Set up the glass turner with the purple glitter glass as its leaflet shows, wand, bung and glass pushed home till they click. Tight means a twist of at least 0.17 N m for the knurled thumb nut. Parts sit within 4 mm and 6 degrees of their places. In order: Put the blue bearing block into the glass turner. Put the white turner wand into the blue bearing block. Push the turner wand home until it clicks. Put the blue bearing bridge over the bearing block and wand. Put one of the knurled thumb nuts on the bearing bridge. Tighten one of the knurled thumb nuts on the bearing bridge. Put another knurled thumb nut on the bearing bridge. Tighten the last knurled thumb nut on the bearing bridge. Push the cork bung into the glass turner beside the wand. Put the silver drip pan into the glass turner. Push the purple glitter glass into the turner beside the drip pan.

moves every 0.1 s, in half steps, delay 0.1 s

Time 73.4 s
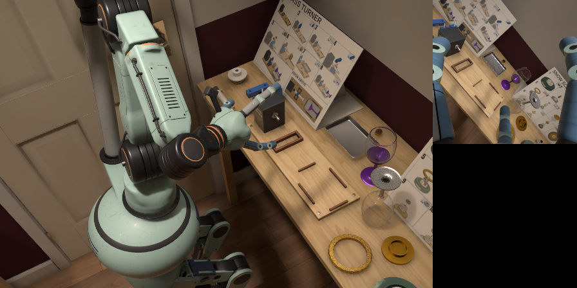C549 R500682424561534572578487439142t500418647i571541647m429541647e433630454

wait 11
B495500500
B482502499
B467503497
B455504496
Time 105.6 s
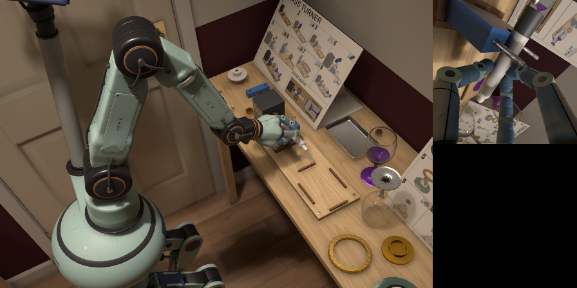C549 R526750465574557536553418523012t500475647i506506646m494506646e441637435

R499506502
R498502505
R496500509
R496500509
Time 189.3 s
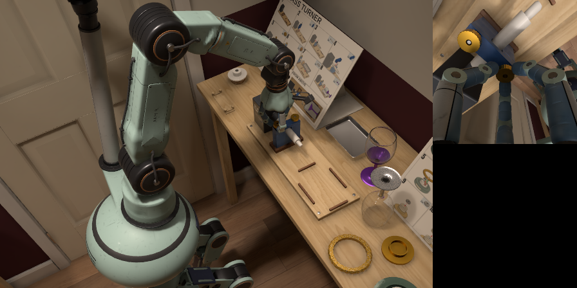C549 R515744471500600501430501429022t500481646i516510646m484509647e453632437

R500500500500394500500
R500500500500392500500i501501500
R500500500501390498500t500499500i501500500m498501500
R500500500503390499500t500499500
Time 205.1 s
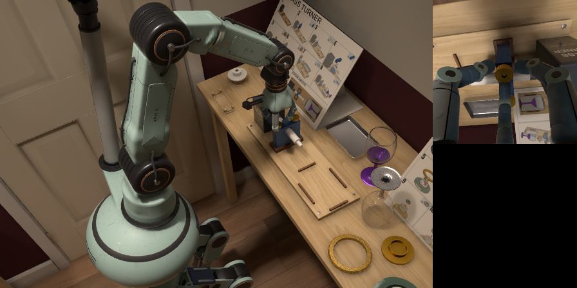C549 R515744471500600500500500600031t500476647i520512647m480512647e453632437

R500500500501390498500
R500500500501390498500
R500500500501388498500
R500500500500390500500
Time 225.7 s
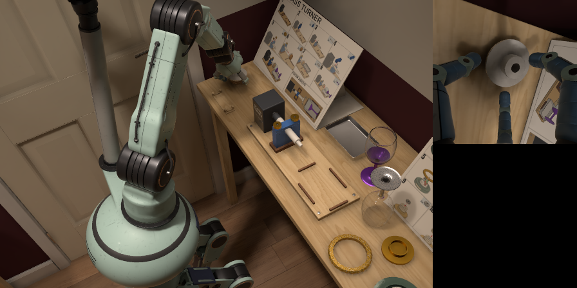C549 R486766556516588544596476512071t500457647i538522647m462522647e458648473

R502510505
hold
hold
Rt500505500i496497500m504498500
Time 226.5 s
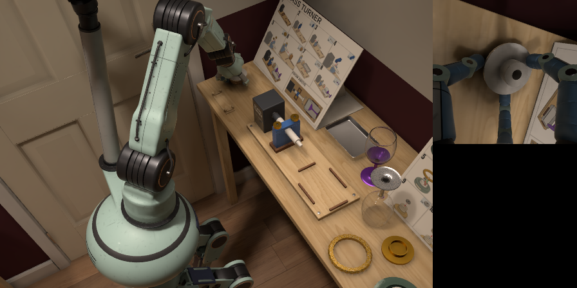C549 R487768557516588544596476512059t500464647i533519647m467519647e459649474

Rt500506500i496498500m504497500
Rt500506500i496498500m504497500
Rt500506500i496497500m505498500
Rt500501500i499499500m505498500
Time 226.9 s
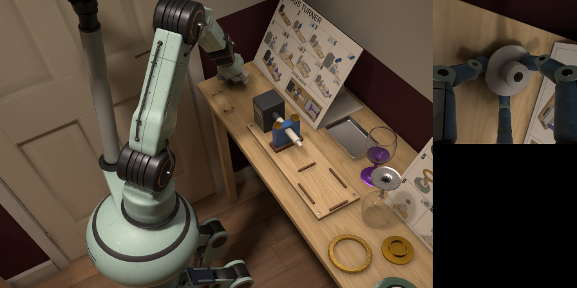C549 R487768557516588544596476512050t500469647i530518647m471517647e459649474

Rt500503499i496498499m504498499
Rt500508497i490494497m508495497
Rt500512496i485492495m513492495
Rt500512496i485491495m514492495
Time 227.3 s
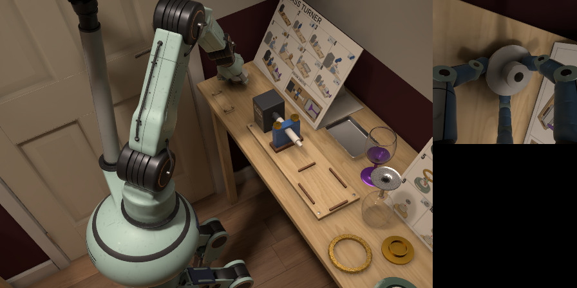C549 R487768557516588544596476512047t500471647i529517647m472516647e459649474

hold
hold
R497484492
R495466482
R498446471503504499500
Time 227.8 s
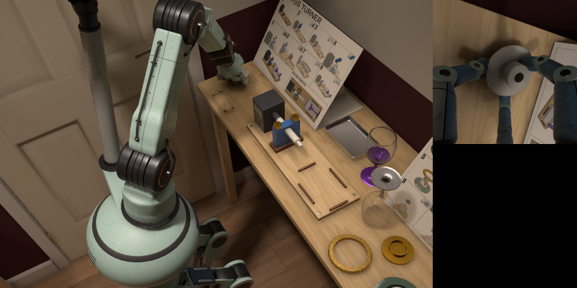C549 R486764555517588544596476512047t500471646i529517647m472516646e457646471

R504432458503506497500
R513418442507510499500
R522412429509516500500
R526414415510518498500
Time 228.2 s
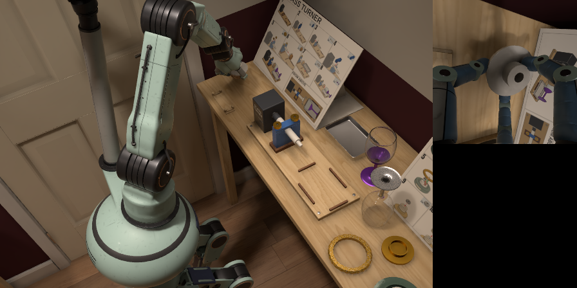C549 R488750546520586547597475505047t500471646i529517647m472516646e452636454

R525424408508520497500
R526438400505520498500
R529452390501520498500
R531464386495518497500
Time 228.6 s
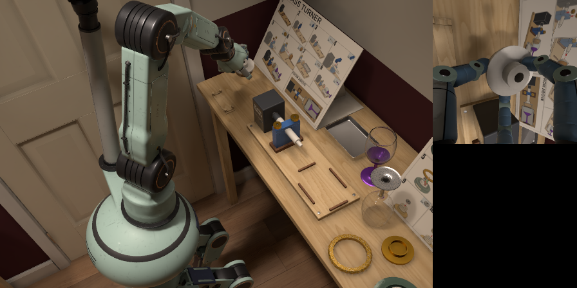C549 R494733521530583548595473487047t500471646i529517647m472516646e442628432

R535472386489514495500
R541480387481508493500
R548484388475502493500
R558486393467494491500
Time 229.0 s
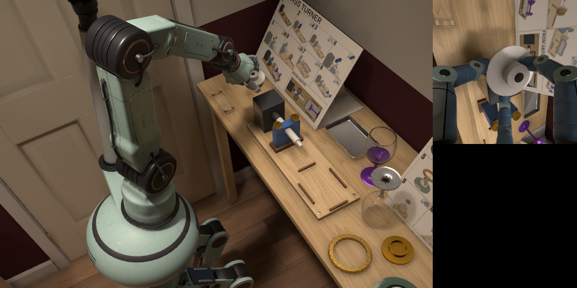C549 R502729497536586537593467485047t500471646i529517647m472516646e432627420

R568490395456486491500
R576496398449482492500
R576500403446480497500
R574508402442478502500
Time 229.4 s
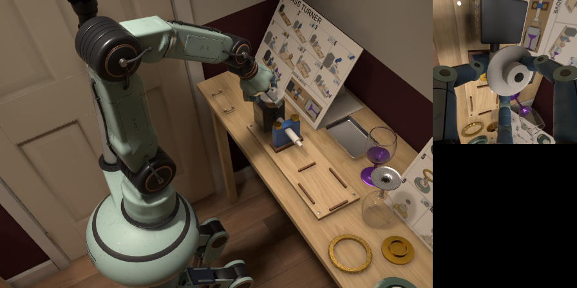C549 R517727474536593511592463510047t500471646i529517647m472516646e432627424

R570516400440478505500
R567524399438480511500
R562532399438480515500
R559542402438482520500
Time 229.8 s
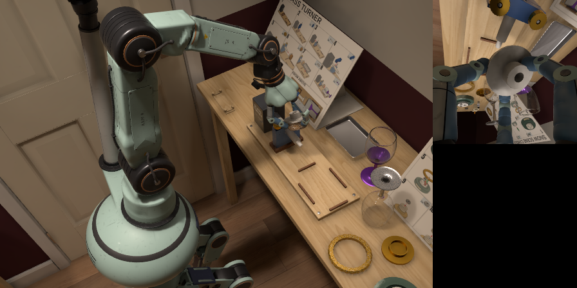C549 R529731454531593480591478535047t500471646i529517647m472516646e446629433

R553552404438482524500
R547560412443484529500
R541566420447486528500
R534566436456488524500
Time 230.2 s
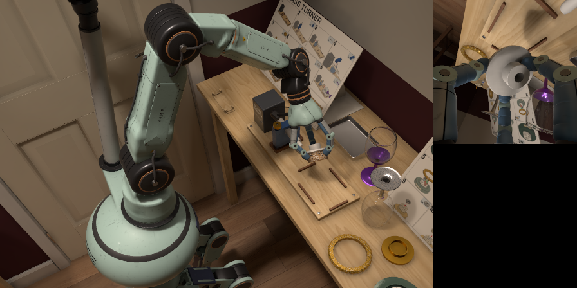C549 R539742433517582446586514549047t500471646i529517647m472516646e468639442

R526562453467490520500
R514552474482494511500
R504540491492498503500
R501520498
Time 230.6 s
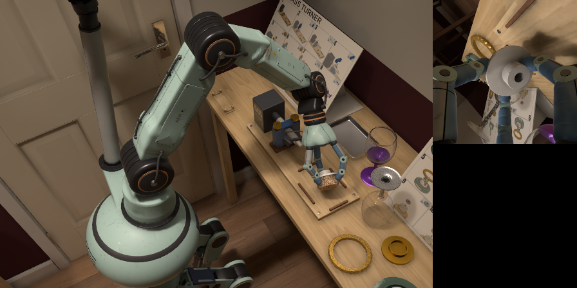C549 R543754424511572431580534549047t500471646i529517647m472516646e480648446

hold
hold
R500502500
R502506501500496500500
R503510499499494502500
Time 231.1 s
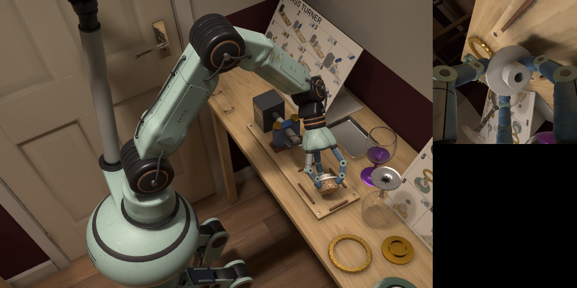C549 R543756424512571431580534549047t500471646i529517647m472516646e481648446

R503510499499494502500
R503510499500496500500
R500512500
R500512500500498500500
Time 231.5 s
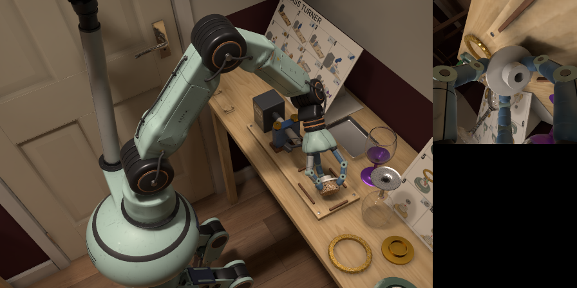C549 R544759423514571431578535552047t500471646i529517647m472516646e482649447

R500510500
R500508500
R500506500
R500500500
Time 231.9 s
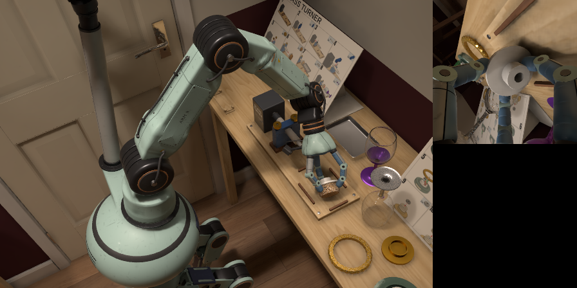C549 R544760423514571431578535552047t500471646i528517646m472515646e483650447

Rt500510497i486492495m515494495
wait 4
Rt500508497i488493495m512494495
Rt500504499i495497498m505498498
Rt500499500i501500500m499500500
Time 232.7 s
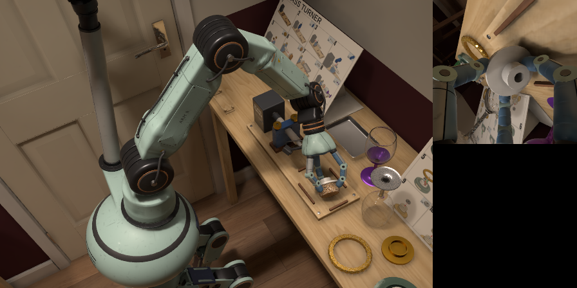C549 R544760423514571431578535552048t500470647i529517646m472516646e482650447

Rt500497500i502501500m498501500
Rt500495500i504502500m496502500
Rt500489500i508505500m492505500
Ri506503500m494504500
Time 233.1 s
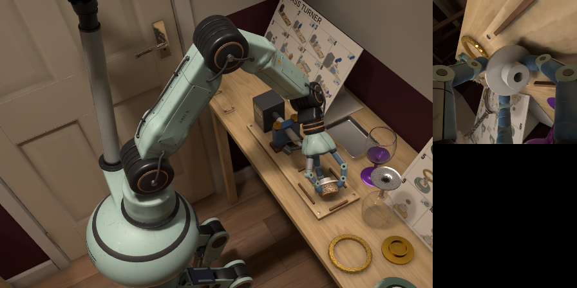C549 R544760423514571431578535552058t500464647i533519647m468518646e482650447

Rt500494500i503501500
Rt500498500i501500500
R502494505504498500500t500499500m499501500
R502486510512494503500t500498500i501501500m498501500
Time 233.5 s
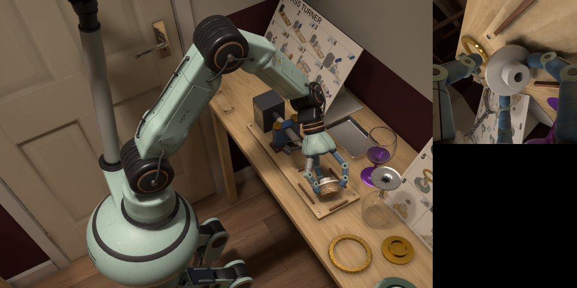C549 R544760424515572432577534553067t500458647i536521647m464520646e482649446

R500480509519486507500
R501476507526480510500t500498500i502501500m498501500
R501478498530472512500
R501482489532466512500
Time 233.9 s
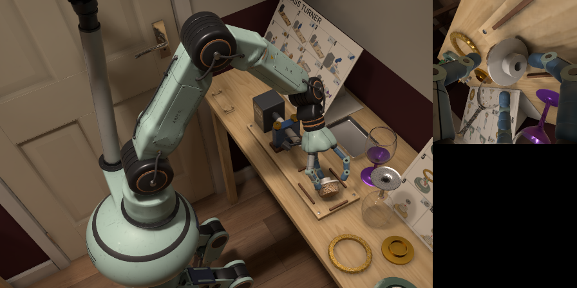C549 R544756426519584449566528570071t500456647i538522646m462521646e474642441

R500488487533462515500
R501492487533462515500
R503494488531462514500
R505496489531460514500
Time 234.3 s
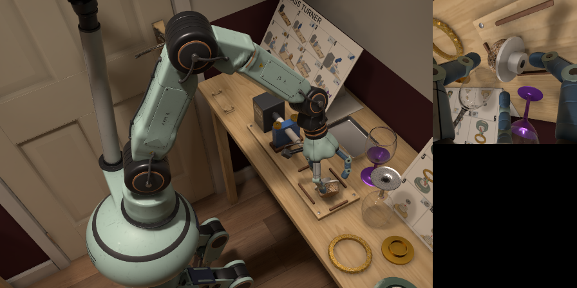C549 R545754423520596479537512592072t500456647i538522646m462522646e467637433

R505500489529460513500
R502504490531460514500
R502508492531460514500
R504508491531460514500
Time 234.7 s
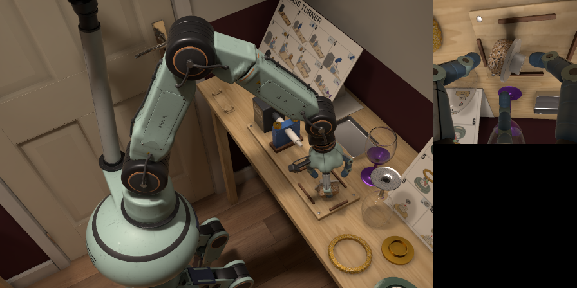C549 R545755422512599506508493599072t500456647i538522646m462522646e470638428

R503510493528466515500
R503512495526470514500
R502510496522476510500
R502508496518482508500
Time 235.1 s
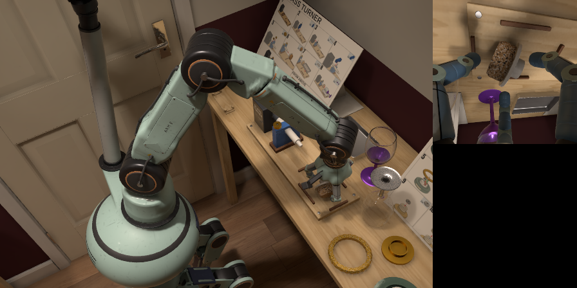C549 R545757422499597525489475596072t500456647i538522646m462522646e479643423

R499508497512486508500
R501506498508490506500
hold
R498502499502498501500
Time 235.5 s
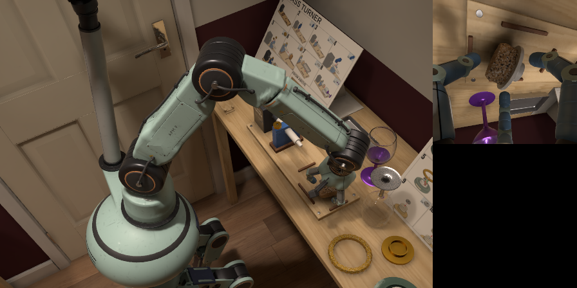C549 R545758421494595530484469594072t500456647i538522646m462522646e482646421

hold
hold
R500514504t500503500i497499500m503499500
R498528508503502499500t500504500i495497500m505498500
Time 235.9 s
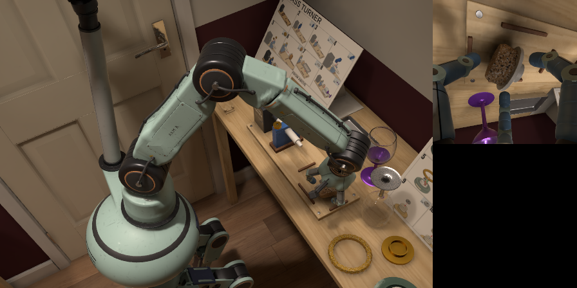C549 R545760422494595531484469594069t500457647i537521647m463521646e483646421

R498524508t500505500i496498500m504498500
R499512506i497498500m503498500
Rt500510498i488493497m512493497
Rt500504499i495497499m505497499
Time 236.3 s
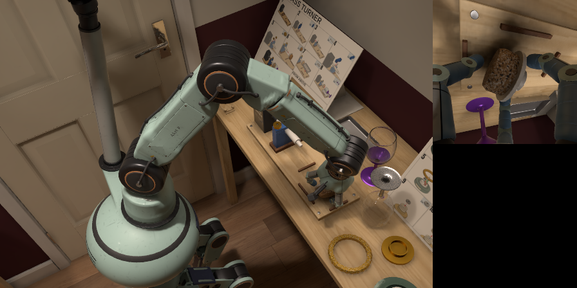C549 R545762423495595532484468593058t500463646i532518646m468518646e484647421

Rt500509498i489494497m510494497
Rt500503501i498499502m501499502
Rm501499502
Rt500497501i499499502m500500502
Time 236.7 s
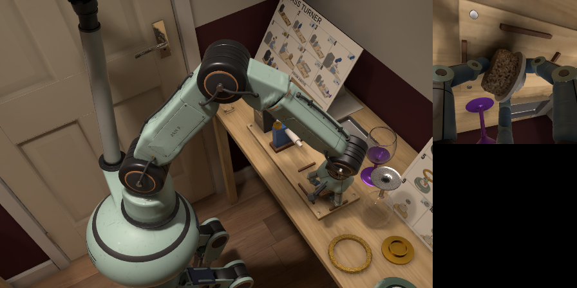C549 R545762423495595532484468593044t500469646i525515646m474515646e484647421

Ri496498500m503498500
Ri495497500m504498500
Ri495497500m504498500
Ri496497500m504498500
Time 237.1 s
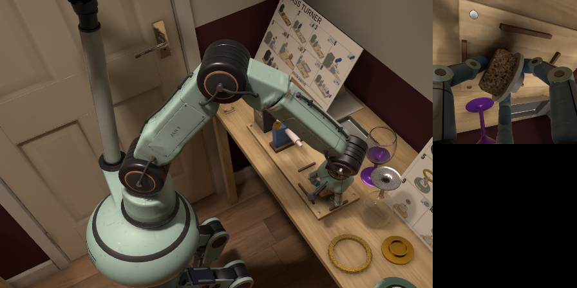C549 R545762423495595532484468593041t500466646i522513647m477513646e484647421

Ri498499500m504498500
Rt500503499i494497497m504498498
Rt500510497i486492493m512493494
Rt500517494i479488488m519489489
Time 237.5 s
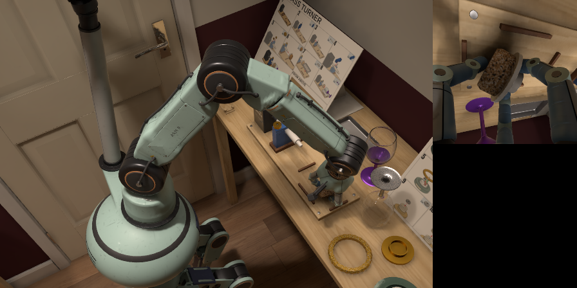C549 R545762423495595532484468593037t500467646i520511646m479511646e484647421

Rt500517494i479488488m520489489
Rm520490490
hold
Rm519491491
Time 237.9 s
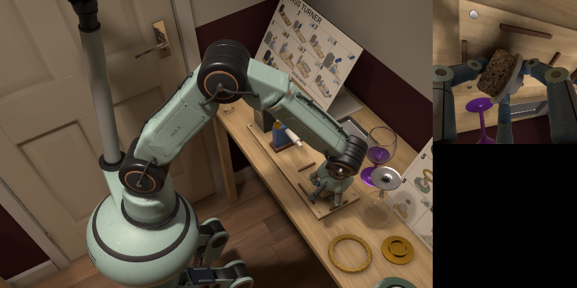C549 R545762423495595532484468593034t500469645i519511646m481510645e484647421

hold
R500498500
R500484500
R499470502
R495462511495496496500
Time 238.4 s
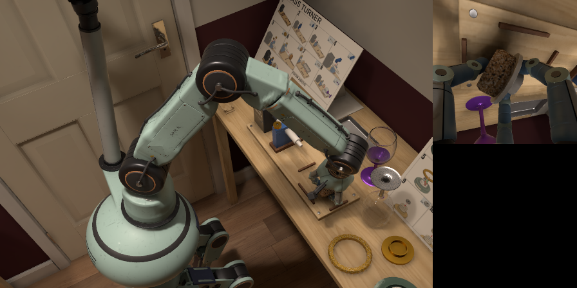C549 R545758423495595531484468593034t500469645i519511646m481511645e483646421

R488462525489492490500
R480474544482488483500
R473488558477486474500
R470490561479484470500
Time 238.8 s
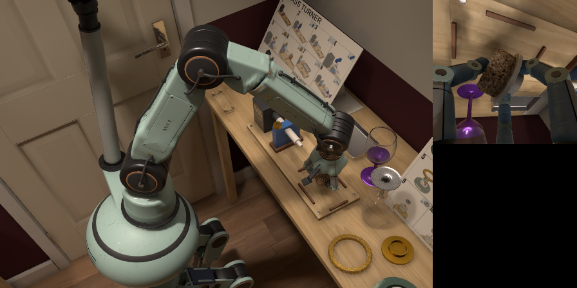C549 R541754432505598519473483595034t500469645i519511646m481511645e471638428

R470488556483482470500
R473490549488484474500
R476492542491488481500
R482502534496494489500
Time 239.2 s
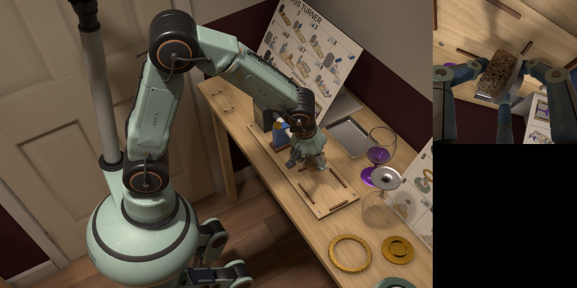C549 R536752442522597510461499592034t500469645i519511646m481511645e458633432

R488510525
R493508515
hold
R500500500
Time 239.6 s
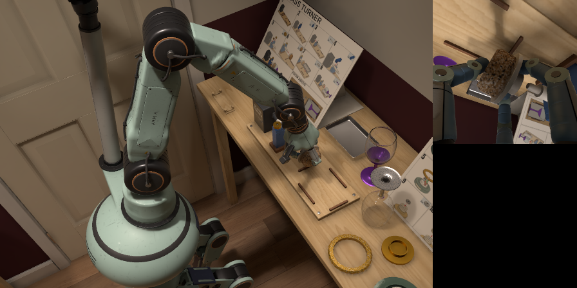C549 R534753446524597510460500592034t500469645i519511646m481511645e457633433

hold
R500500500
R497502503495500497500
R496504509489500495500
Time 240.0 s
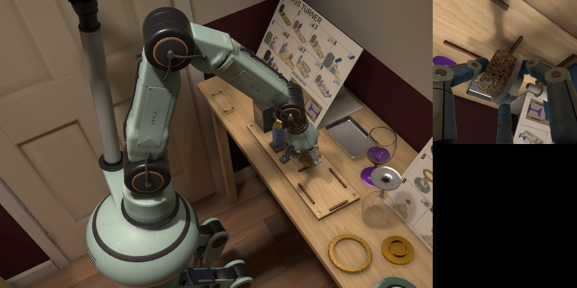C549 R534753446524597509460502592034t500469645i519511646m481511645e457633433

R494504513485500493500
R494504513485502493500
R496502514487502494500
R497500512
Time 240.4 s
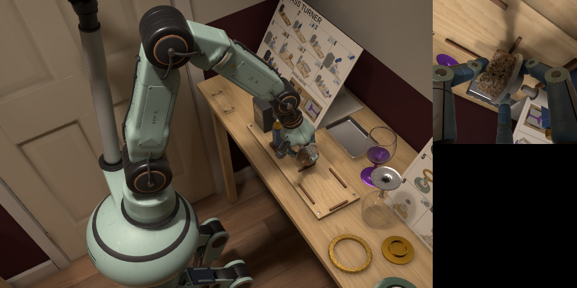C549 R533754449529596498461514591034t500469645i519511646m481511645e456632435

R498500510
R496500509
R495500511t500516494i480489489m519492491
R496500509
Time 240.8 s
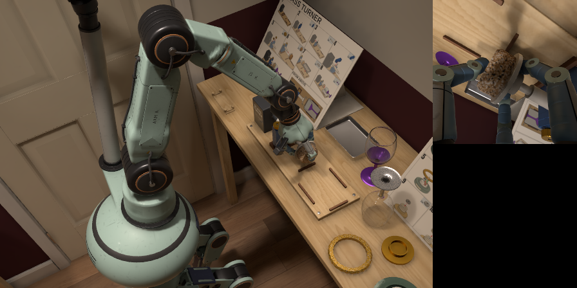C549 R532754451529596498462514591034t500469645i519511646m481511645e456632435

R497500507
R497500507
R496500509
R494498508
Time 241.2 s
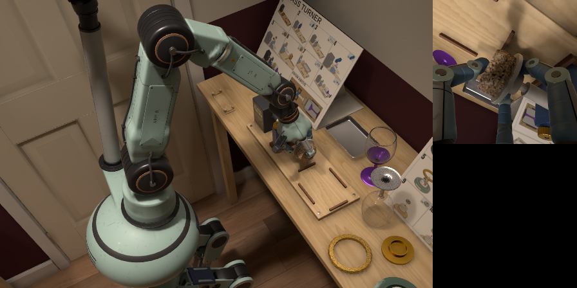C549 R532754452529596498462514591034t500469645i519510646m481511645e456632435

R495498506
hold
hold
hold
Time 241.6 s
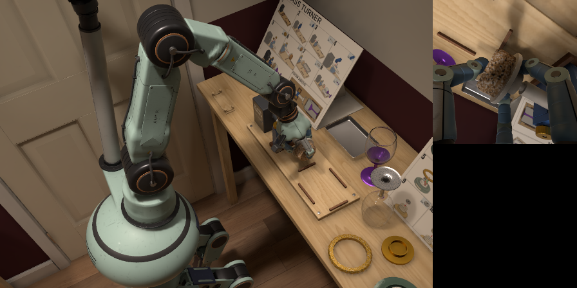C549 R531754453529596498462514591034t500468645i519510646m481510645e456632435

R495498506
R493498510t500523490i473486483m526488485
R494498513t500525489i471485481m527487484
R493498515m528488484
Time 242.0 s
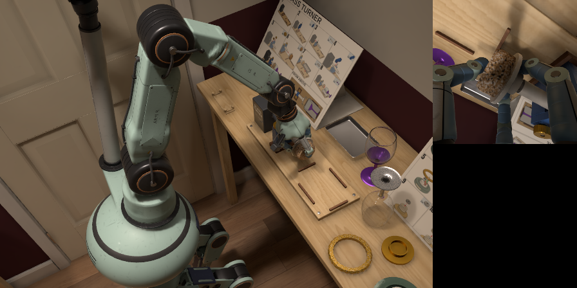C549 R531754454529596498462514591034t500468645i519509646m481510645e456632436

R490498517t500526489
R489498519
R488496521t500527489i471486480m527487482
R488496521
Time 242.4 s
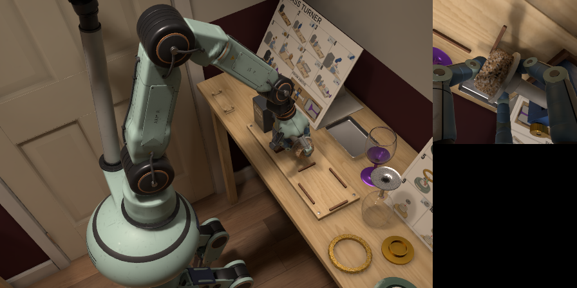C549 R530755456529596497462514591034t500465646i519506645m481506645e456632436

hold
hold
hold
R496496505
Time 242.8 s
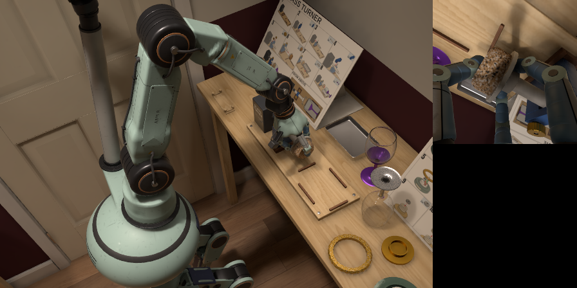C549 R530755456529596497462514591034t500464646i519505645m481505644e456632436

R500496496
R502496492
R503498493
R503498495t500525490i472484480m527486482
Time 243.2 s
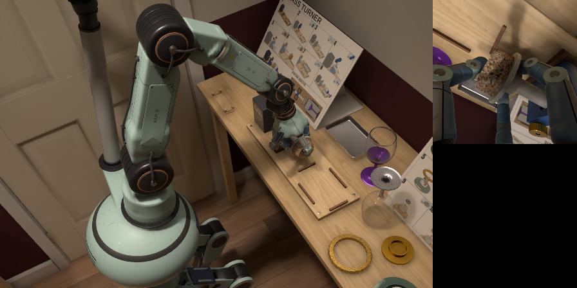C549 R530754455529596498461514591033t500468645i518510645m481509645e456632436

hold
hold
R500498500
R499498502
hold
